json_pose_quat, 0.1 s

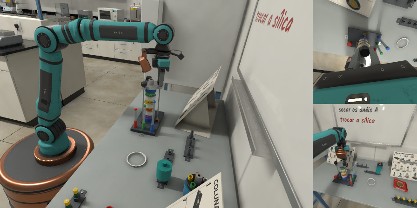R 747 -4 248, 0 0 -100, 34 -94 0, 26. Camera 855 -831 588, -12 87 -49, 98 18 7
{"arm": {"position": [0.747, -0.004, 0.248], "rotation": [0.001, -0.985, -0.174, 0.000], "gripper": 0.026}}

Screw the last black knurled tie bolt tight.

{"arm": {"position": [0.746, -0.004, 0.248], "rotation": [0.001, -0.989, -0.151, 0.001], "gripper": 0.016}}
